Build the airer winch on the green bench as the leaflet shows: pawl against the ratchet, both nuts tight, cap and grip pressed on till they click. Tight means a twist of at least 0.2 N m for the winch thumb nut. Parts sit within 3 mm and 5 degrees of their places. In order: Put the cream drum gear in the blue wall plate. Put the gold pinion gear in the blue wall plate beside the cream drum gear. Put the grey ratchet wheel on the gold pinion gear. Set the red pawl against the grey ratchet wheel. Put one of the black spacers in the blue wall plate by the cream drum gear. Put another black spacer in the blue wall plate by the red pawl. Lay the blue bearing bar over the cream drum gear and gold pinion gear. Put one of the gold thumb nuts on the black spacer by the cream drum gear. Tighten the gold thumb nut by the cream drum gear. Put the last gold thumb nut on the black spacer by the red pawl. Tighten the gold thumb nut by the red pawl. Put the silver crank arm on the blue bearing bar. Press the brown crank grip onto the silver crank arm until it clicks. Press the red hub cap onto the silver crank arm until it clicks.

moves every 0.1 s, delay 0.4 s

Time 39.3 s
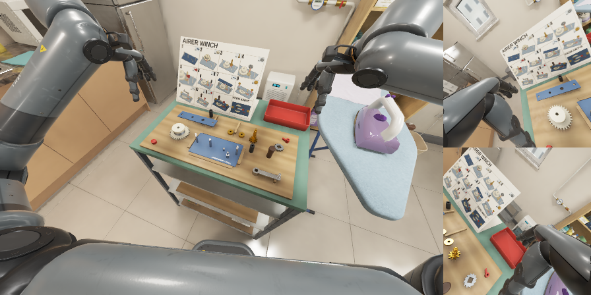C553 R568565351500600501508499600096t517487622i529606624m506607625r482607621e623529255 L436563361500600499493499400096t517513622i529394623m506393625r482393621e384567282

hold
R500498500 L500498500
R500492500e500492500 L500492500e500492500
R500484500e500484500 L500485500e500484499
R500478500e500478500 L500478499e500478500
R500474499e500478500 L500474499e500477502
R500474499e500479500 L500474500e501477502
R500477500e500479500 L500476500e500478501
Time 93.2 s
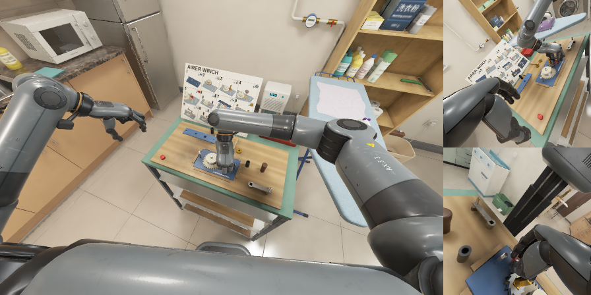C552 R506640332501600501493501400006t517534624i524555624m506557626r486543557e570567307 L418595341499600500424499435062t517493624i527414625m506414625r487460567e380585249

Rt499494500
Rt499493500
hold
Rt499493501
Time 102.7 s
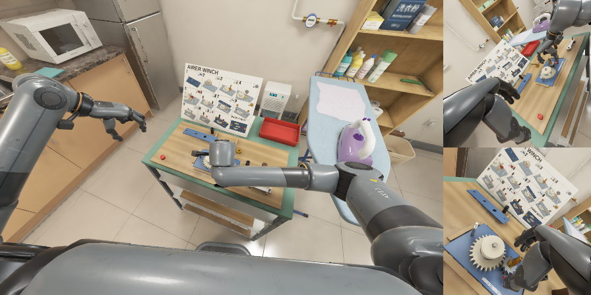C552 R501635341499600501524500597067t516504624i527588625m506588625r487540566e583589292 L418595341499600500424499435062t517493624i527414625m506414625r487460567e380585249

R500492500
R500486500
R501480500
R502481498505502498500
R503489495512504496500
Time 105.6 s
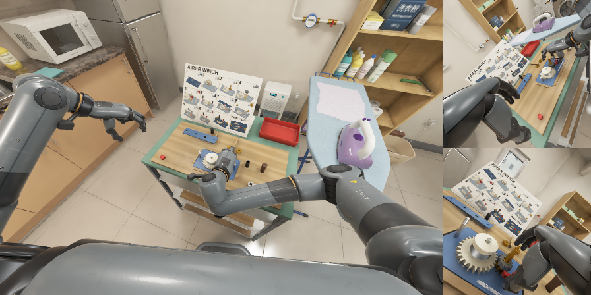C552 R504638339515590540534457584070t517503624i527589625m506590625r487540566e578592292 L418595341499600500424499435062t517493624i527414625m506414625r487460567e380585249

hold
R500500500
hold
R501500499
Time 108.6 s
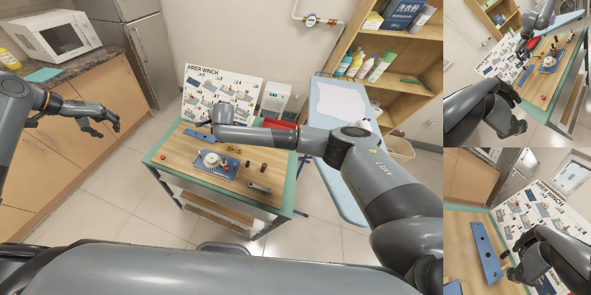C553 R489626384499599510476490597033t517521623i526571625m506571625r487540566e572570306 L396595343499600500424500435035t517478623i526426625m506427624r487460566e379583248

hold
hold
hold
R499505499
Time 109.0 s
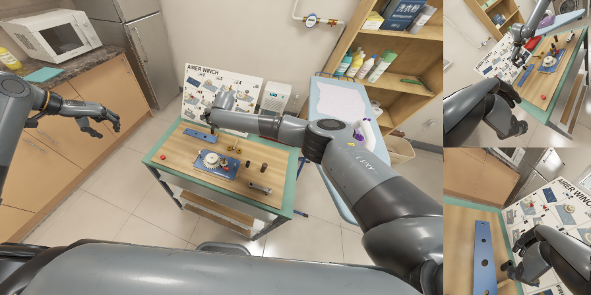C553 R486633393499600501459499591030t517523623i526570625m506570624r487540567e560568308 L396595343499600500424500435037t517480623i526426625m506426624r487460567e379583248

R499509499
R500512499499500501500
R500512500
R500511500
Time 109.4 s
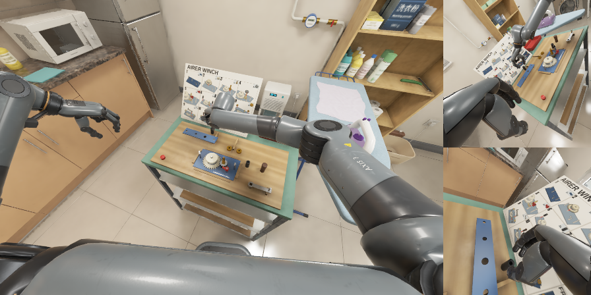C552 R486635394500600501456499590031t517523623i526571625m506570624r487540567e559569308 L396595343499600500424500435038t517481624i526426625m506426624r487460567e379583248

R500508499
R500505500
R500503500
R500502500
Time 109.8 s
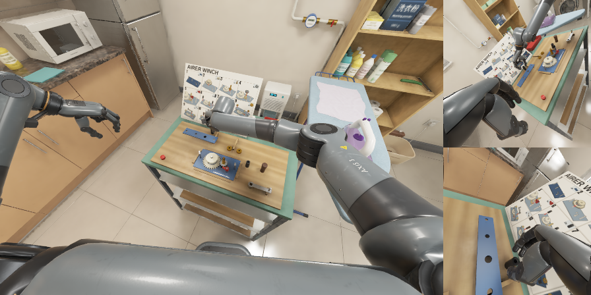C553 R486640394499600500456500590031t517523623i526571625m506570624r487540567e558571308 L396595343499600500424500435038t517481624i526426625m506426624r487460567e379583248

hold
hold
hold
Rt500505500i499495500m500495500
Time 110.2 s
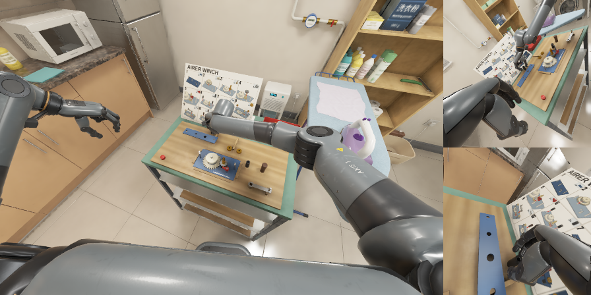C553 R486642393499600500456500590031t517523623i526571625m506570624r487540567e557572307 L396595343499600500424500435038t517481624i526426625m506426624r487460567e379583248

hold
Ri499495500m500495500
Rt500504500i499494500m500495500
Ri499494500m500495500
Rt500504500i499494500m500495500
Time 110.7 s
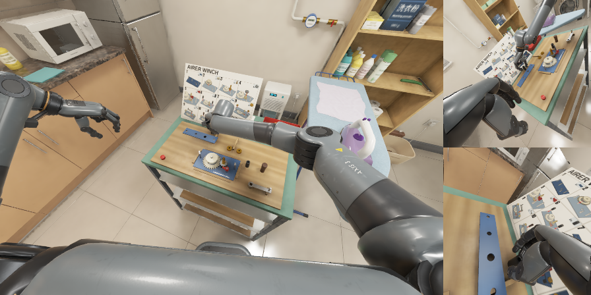C553 R486643393499600500456500590026t517526623i525568625m506568624r487540567e557573307 L396595343499600500424500435038t517481624i526426625m506426624r487460567e379583248

Rt500504500i499494500m500495500
Rt500504500i499494500m500495500
Rt500501500i500497500m500499500
Rt500505499i500498499m500499499r500500499
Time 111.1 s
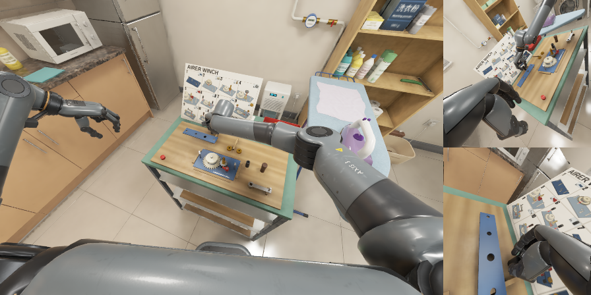C553 R486643393499600500456500590015t517530623i525561625m506562624r487540567e557573307 L396595343499600500424500435038t517481624i526426625m506426624r487460567e379583248

Rt501509497i500497498m500497498r500500497
Rt501512496i500495497m500495497
Rt501509497i500496498m500496498r500500497
Rr500500497
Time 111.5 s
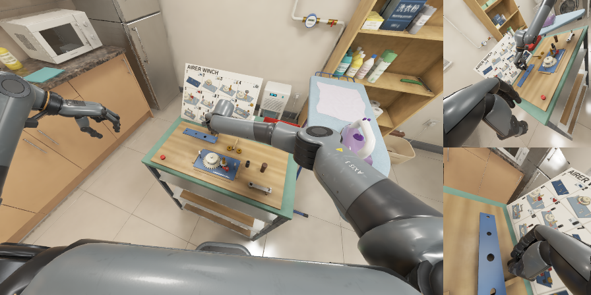C552 R486643394499600500456500590011t517530624i524557626m506559625r487540567e557573307 L396595343499600500424500435038t517481624i526426625m506426624r487460567e379583248

Rr500500497
Rr500500497
hold
R500496500r500500497
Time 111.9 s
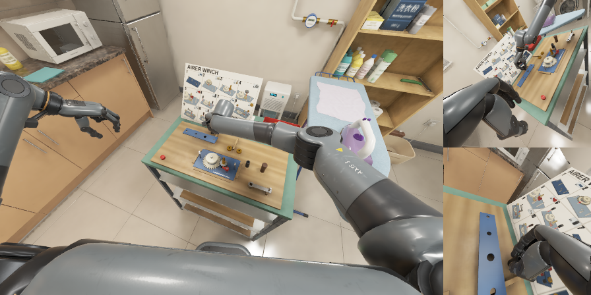C553 R486643393499600500456500590009t517533623i524557624m506560624r487540564e557573307 L396595343499600500424500435038t517481624i526426625m506426624r487460567e379583248

R500490500
R501481499i500495499m500495498r500501498
R500474497t501509498
R497470489r500501499e516484503
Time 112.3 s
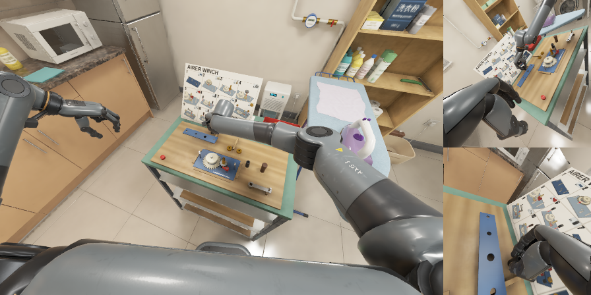C553 R486643393499600500456500590009t517533623i524557624m506560624r487540560e557573307 L396595343499600500424500435038t517481624i526426625m506426624r487460567e379583248

R493469476r500501499e521484502
R490475463e523490499
R486486453e520497497
R485495449e516502496
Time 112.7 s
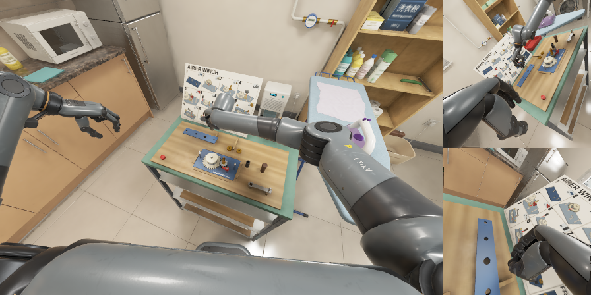C553 R485634392499600500456499590009t517533623i524557625m506559624r487541558e560569308 L396595343499600500424500435038t517481624i526426625m506426624r487460567e379583248

R485500449e511505496
R485501452
R487502458
R490503466
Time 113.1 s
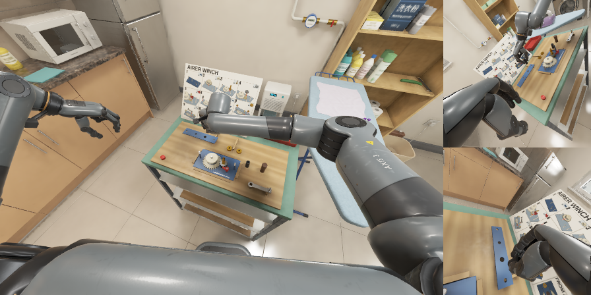C552 R480625376499600501456499590009t517533623i524557625m506559624r487542557e569565308 L396595343499600500424500435038t517481624i526426625m506426624r487460567e379583248

R493503475
R496503485
R498502493499500500500
hold
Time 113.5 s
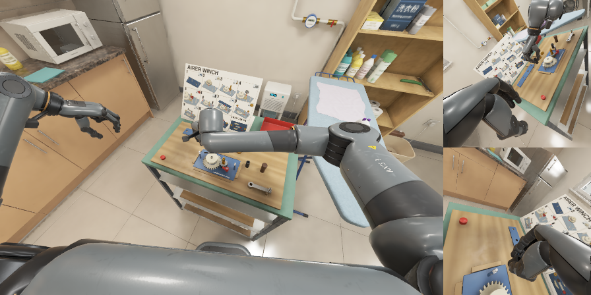C552 R475625357499600501457499590009t517533623i524557625m506559624r487542557e573568306 L396595343499600500424500435038t517481624i526426625m506426624r487460567e379583248

hold
hold
R500502500
R499504500500500501500
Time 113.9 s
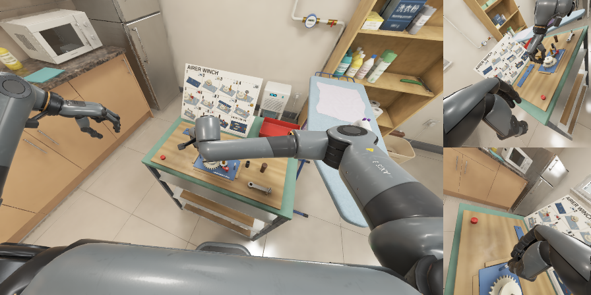C553 R473626351499600500457500590009t517533623i524557625m506559624r487542557e573570306 L396595343499600500424500435038t517481624i526426625m506426624r487460567e379583248

R500506500
R500506500
R500505500e499499501
R500503500
R501502500
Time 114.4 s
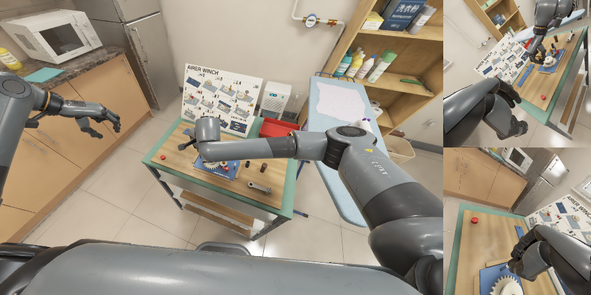C552 R473627351498600500457500590009t517533623i524557625m506559624r487542557e573571305 L396595343499600500424500435038t517481624i526426625m506426624r487460567e379583248

hold
hold
hold
R500506500
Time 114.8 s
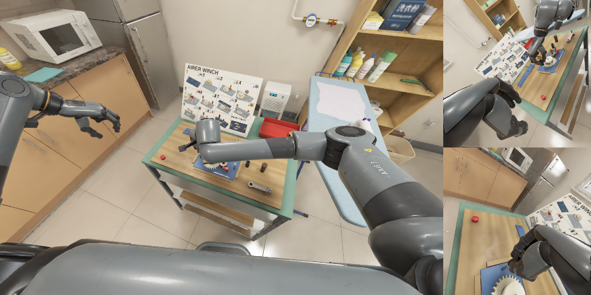C553 R473629351498600500457499590009t517533623i524557625m506559624r487542557e572571305 L396595343499600500424500435038t517481624i526426625m506426624r487460567e379583248

R500512500
R500515500
R499515500
R499515500
R500514499
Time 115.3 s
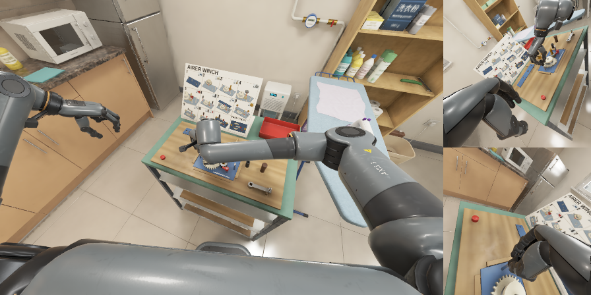C552 R473629351498600500457499590009t517533623i524557625m506559624r487542557e572571305 L396595343499600500424500435038t517481624i526426625m506426624r487460567e379583248

R501512499
R500509500
R500506500
R500504500
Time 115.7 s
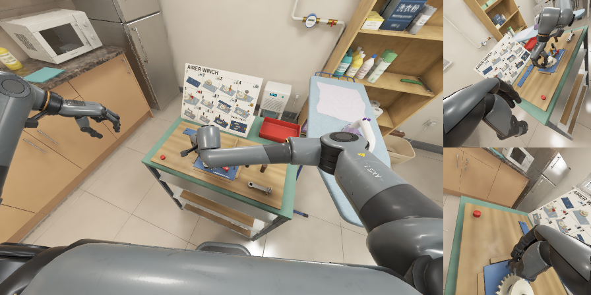C553 R473637351498600500457500590009t517532623i524557625m506559624r487542557e571575304 L396595343499600500424500435038t517481624i526426625m506426624r487460567e379583248

hold
Rt500510497r500501499
hold
hold
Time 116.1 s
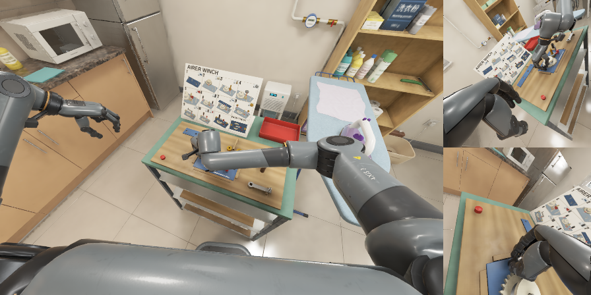C553 R473641351498600500457500590009t517533623i524557625m506559624r487542557e571577303 L396595343499600500424500435038t517481624i526426625m506426624r487460567e379583248

Rt500505499i500498499m500498499
Rt501500500i500499500m500499500r500499501
Rt500499500i500501500m500501500
Rt500498500i500502500m500502500
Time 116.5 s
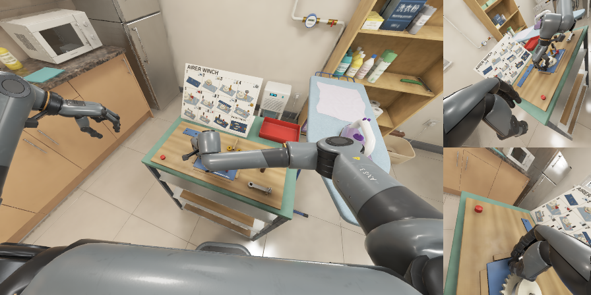C553 R473642351498600500457500590009t516533623i524557625m506559624r486543556e571577303 L396595343499600500424500435038t517481624i526426625m506426624r487460567e379583248

Rt500498500i500502500m500502500
Rt500497500i500503500m500503500
Rt500492500i501511500m500508500r500499503
Rt500494500m500508500r500499505
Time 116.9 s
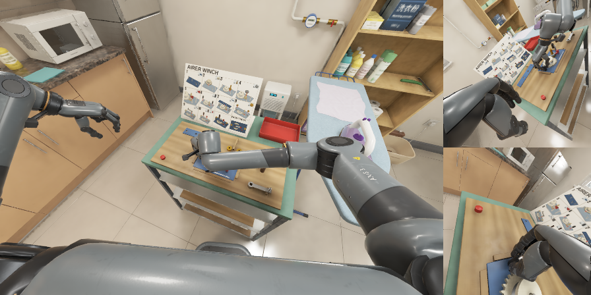C553 R473642351498600500457500590011t517531624i524558625m506560625r487542557e571577303 L396595343499600500424500435038t517481624i526426625m506426624r487460567e379583248

Rr500499505
Rr500500506
Rr500500505
hold
